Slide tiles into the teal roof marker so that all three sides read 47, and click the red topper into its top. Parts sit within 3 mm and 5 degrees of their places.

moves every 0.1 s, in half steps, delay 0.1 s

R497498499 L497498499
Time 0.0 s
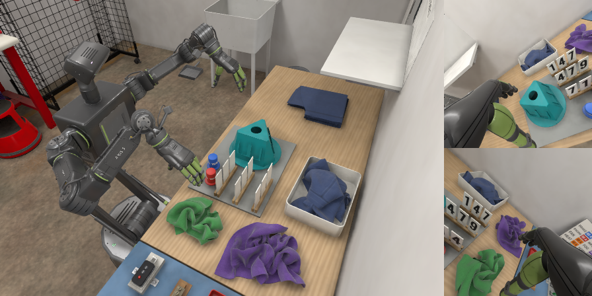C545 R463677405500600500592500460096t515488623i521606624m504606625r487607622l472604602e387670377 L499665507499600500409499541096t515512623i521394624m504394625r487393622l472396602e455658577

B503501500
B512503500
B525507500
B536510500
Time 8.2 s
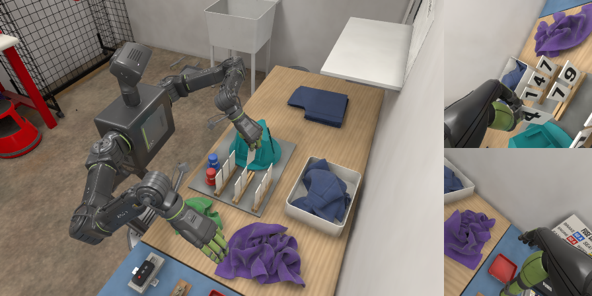C545 R480677344500600500592500460096t515488623i521606624m504606625r487607622l472604602e399676358 L521698458523596518445497583000t515460624i524448626m506448625r490460560l479460554e506662545

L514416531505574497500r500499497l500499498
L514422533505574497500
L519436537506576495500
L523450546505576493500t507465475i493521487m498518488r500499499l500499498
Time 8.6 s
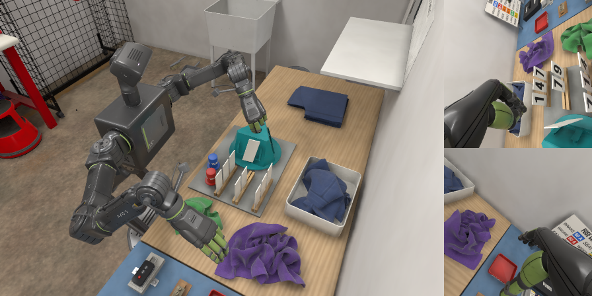C545 R480677344500600500592500460096t515488623i521606624m504606625r487607622l472604602e399676358 L525681463532595506496495600000t515452621i524452625m505452623r490459557l478459553e505662554

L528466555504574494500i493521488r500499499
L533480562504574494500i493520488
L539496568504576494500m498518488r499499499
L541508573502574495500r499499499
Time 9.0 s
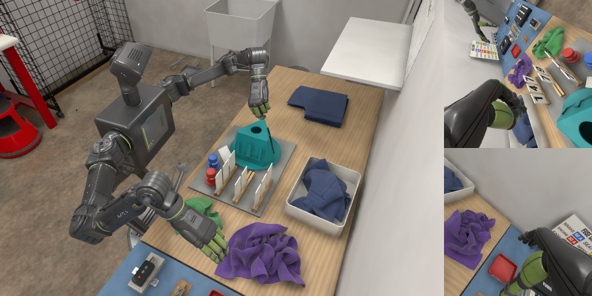C545 R480677344500600500592500460096t515488623i521606624m504606625r487607622l472604602e399676358 L532676475535593489549492587000t515452621i524452624m506453623r490458556l478458551e505668558

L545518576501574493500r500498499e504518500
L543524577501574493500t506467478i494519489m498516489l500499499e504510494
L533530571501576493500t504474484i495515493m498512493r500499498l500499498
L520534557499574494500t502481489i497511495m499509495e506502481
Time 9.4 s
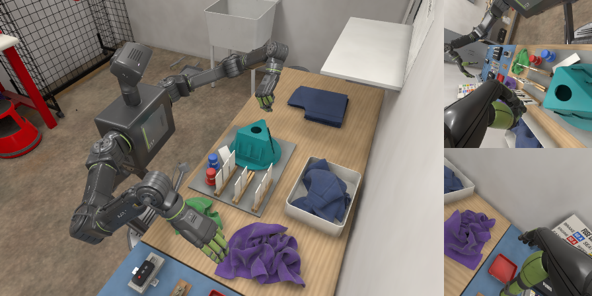C545 R481677344500600500592500460096t515488623i521606624m504606625r487607622l472604602e399676358 L541681490528591471586490549000t515452621i523451625m506453623r490457555l478458550e506671557

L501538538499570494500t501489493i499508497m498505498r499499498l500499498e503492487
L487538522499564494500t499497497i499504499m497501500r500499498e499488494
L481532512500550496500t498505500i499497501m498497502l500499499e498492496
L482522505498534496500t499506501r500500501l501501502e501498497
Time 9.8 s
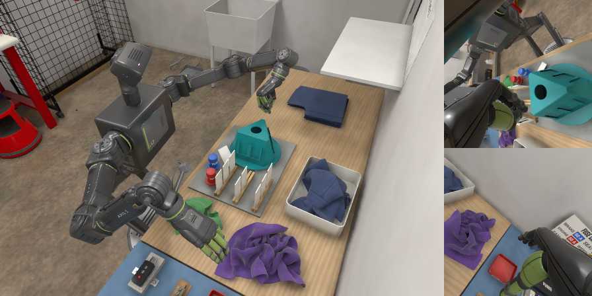C545 R480677344500600500592500460096t515488623i521606624m504606625r487607622l472604602e399676358 L539689495514590459599487506000t515455621i526451625m504452624r490456553l477457548e506670556

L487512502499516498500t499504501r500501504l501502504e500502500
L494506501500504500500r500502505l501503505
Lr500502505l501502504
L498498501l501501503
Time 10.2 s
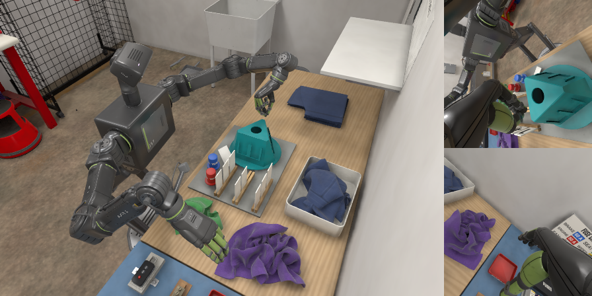C545 R480677344500600500592500460096t515488623i521606624m504606625r487607622l472604602e399676358 L538691495512590458599487499000t514459621i524452625m505449625r490458558l478459553e506670557

hold
Lr500500501
Lt501500500i502494502m499501500
Lt501509502i503483504m499506493
Lt499529505i499462504m499512475r500500502l500500501
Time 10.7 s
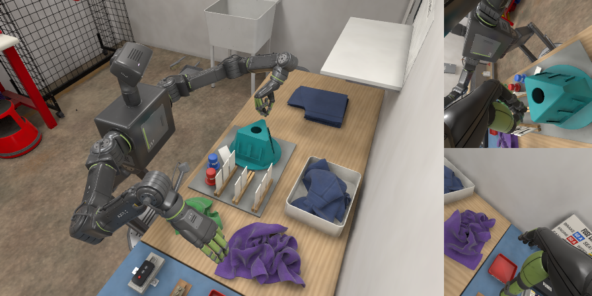C545 R480677344500600500592500460096t515488623i521606624m504606625r487607622l472604602e399676358 L538691495512590458599487499000t515460622i526447627m504451624r490459560l479460554e506670557

Lt500548502i495455500m501509459r500502503l500501502
Lt501543499i493462496m501501461r500501505l500501504
Li494477495r500501504l500501504
Li495487496r500500502l501501502
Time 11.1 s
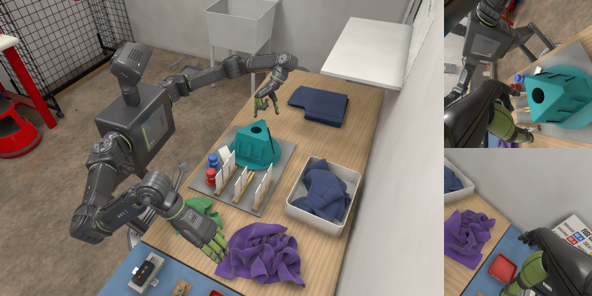C545 R481677344500600500592500460096t515488623i521606624m504606625r487607622l472604602e399676358 L538691495512590458599487499062t515507624i520403627m505458579r490460565l478461558e506670557

Lt500506499i496491497m501498496r500500501l501500502
Lt500503500i496494498m501499496
hold
hold
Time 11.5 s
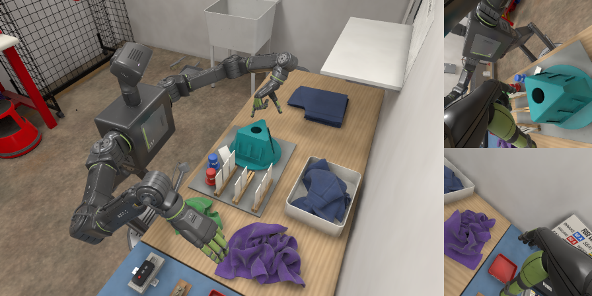C545 R480677344500600500592500460096t515488623i521606624m504606625r487607622l472604602e399676358 L538691495512590458599487499072t515512623i515394624m506456575r490460566l479461560e506670557

L484498504502498499500t500488502i500511502
L464498505504496498500i500517500
L439496508507494496500t500487500i500516497
L420496509509492495500t500491496i500512490
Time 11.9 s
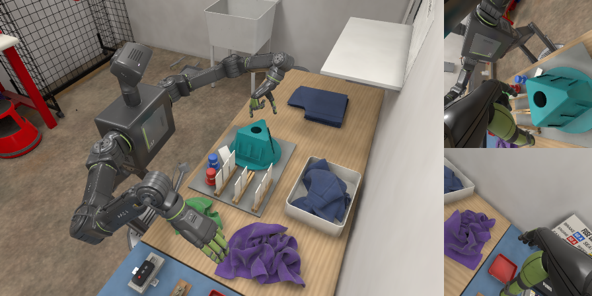C545 R481677344500600500592500460096t515488623i521606624m504606625r487607622l472604602e399676358 L531691496514591461599485501052t515500625i515411624m506457574r490460566l479461560e505671562

L403496508511490495500t500490491i500505492e478496554
L395496510513488495500t500494493i500503494e476490550
L393498509513488495500t500497495e480490539
L394500508512488496500t500498499i500502499e482492531
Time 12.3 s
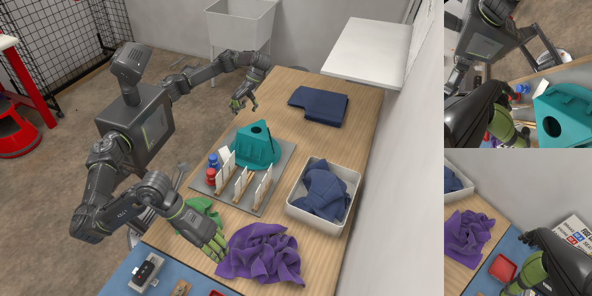C545 R480677344500600500592500460096t515488623i521606624m504606625r487607622l472604602e399676358 L509691498521593471598480508040t515491617i515417615m506457574r490460566l479461560e500670572

L396510508514486497500t498499497i500500499e485490523
L403528508516484496500t500499497
L427558506516484496500
L453582501515484499500
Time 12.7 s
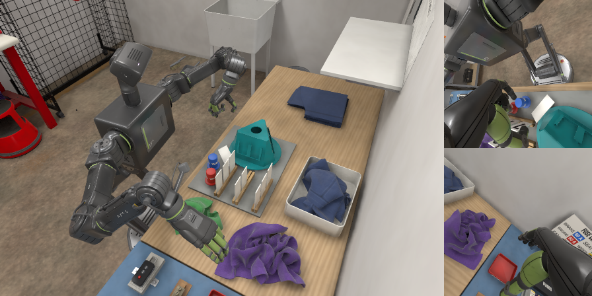C545 R480677344500600500592500460096t515488623i521606624m504606625r487607622l472604602e399676358 L489700500527595487595475517038t515490614i515417615m506457574r490460566l479461560e497669577

L478598500515486499500
L493602499513486498500e504524500
L499604498513486498500e507526496
L500600500513486498500
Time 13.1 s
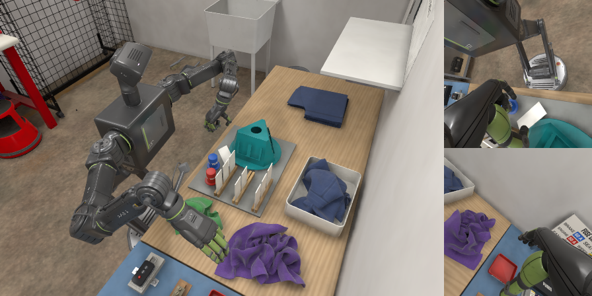C545 R481677344500600500592500460096t515488623i521606624m504606625r487607622l472604602e399676358 L487720500529596498593472523038t515490614i515417614m506457574r490460566l479461560e499675576

L499596498513488498500
L497588499510490497500
L498566501508492498500
L498542501504494498500
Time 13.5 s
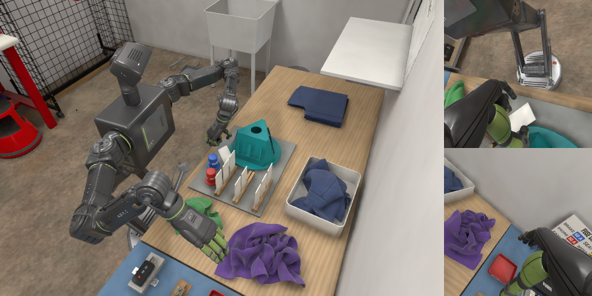C545 R481677344500600500592500460096t515488623i521606624m504606625r487607622l472604602e399676358 L487738500530595509591469528038t515490614i515417614m506457574r490460566l479461560e501682573

L500520500502496499500
hold
L499498503
hold
L499500503
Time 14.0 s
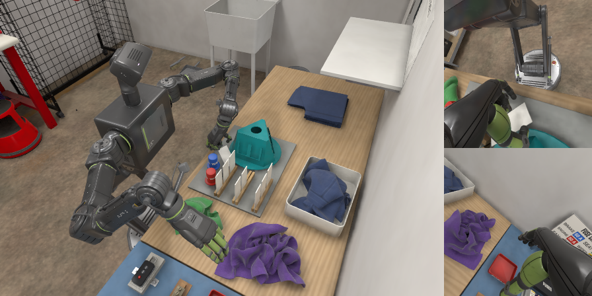C545 R480677344500600500592500460096t515488623i521606624m504606625r487607622l472604602e399676358 L487741500530595510590468529038t515490614i515417614m506457574r490460566l479461560e502683572

L502508504500502500500
L503518505
L503522505
L504520504
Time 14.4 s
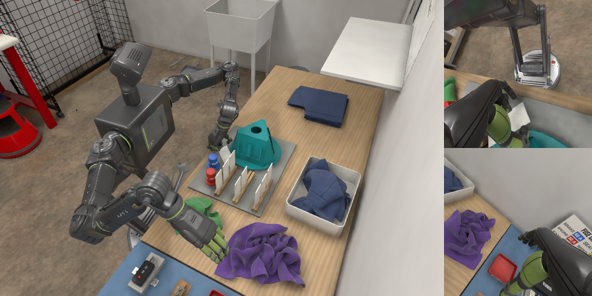C545 R480677344500600500592500460096t515488623i521606624m504606625r487607622l472604602e399676358 L488744500530595510590469529038t515490614i515417614m506457574r490460566l479461560e502685572

L504518504
L504516504t500496496i500505493e500500500
L506514504t501495493i501505494
L506512504t501495494i501505496
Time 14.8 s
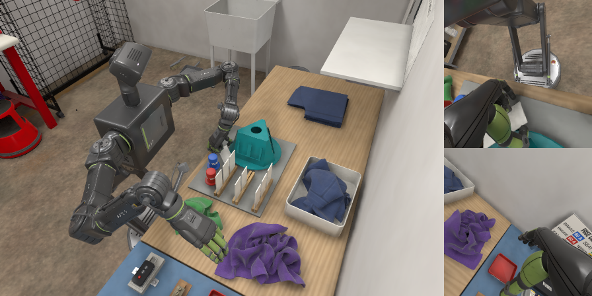C545 R480677344500600500592500460096t515488623i521606624m504606625r487607622l472604602e399676358 L489748500529595510591469529032t516485609i516422608m506457574r490460566l479461560e501685573

L504506503t501496496i501505499
L502504504t500495498
L503506505t500495499i500505500
L503506505t500495500i500505501
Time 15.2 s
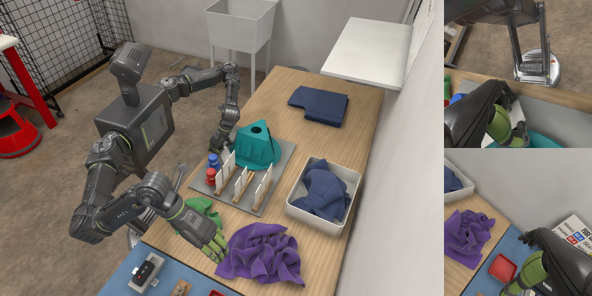C545 R480677344500600500592500460096t515488623i521606624m504606625r487607622l472604602e399676358 L489748500529595510591469529027t516482607i516424607m506457574r490460566l479461560e501685573

L504508504t500498499i500502500
Lt500495499i500504500m500500498r500500498l500500498
Lt501492498i501507499m500500497r500500497l500500497
Lt500492498i501508499m500500497
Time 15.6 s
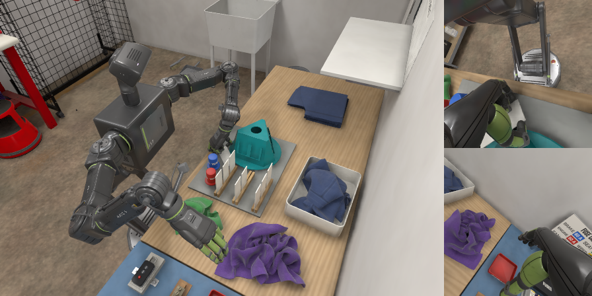C545 R480677344500600500592500460096t515488623i521606624m504606625r487607622l472604602e399676358 L489748500529595510591470529027t516482607i516424606m506457572r490460564l479461558e501686573

Lm500500497r500500497l501500497
Lm500500497r500500497
Lm500500497l501499498
Lm500500497r500500497l500500498
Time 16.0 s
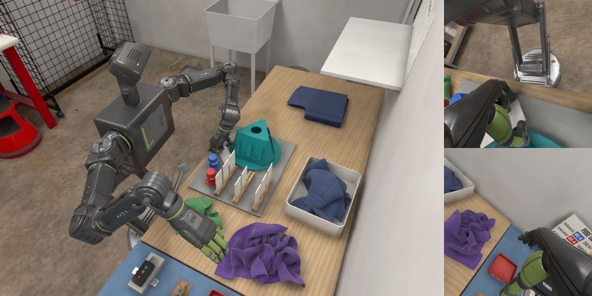C545 R480677344500600500592500460096t515488623i521606624m504606625r487607622l472604602e399676358 L489748500529595510591470529027t516482607i516424606m506456569r490460561l479461555e501686573

hold
Lm500500497r500499497l500500498
L504500504
L504494504m500500497l500499498
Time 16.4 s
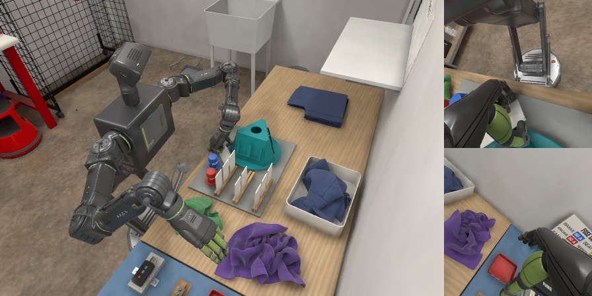C545 R480677344500600500592500460096t515488623i521606624m504606625r487607622l472604602e399676358 L489748500529595510591470529027t516482607i516424607m506456566r491459558l479460553e501686573

L503486505
L499476503m500499498r499499499l500499499
L496466502
L496460502
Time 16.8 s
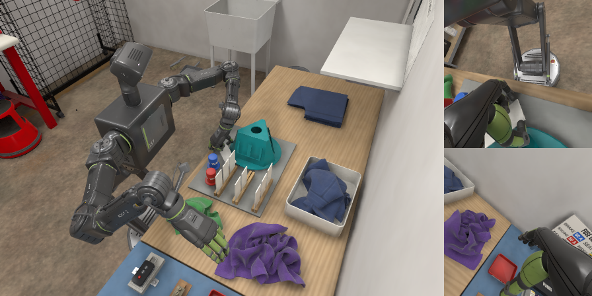C545 R481677344500600500592500460096t515488623i521606624m504606625r487607622l472604602e399676358 L490744501530595510591469529023t516479606i517427607m506456563r490459557l478459552e501684573

L498458501t501493498i501507498r500499499l500499499
L499458503t501495499i501504499
L499458503t501502501i500502502m500501511r500502509l501502508
L499474503t500501502i500502503r500502510
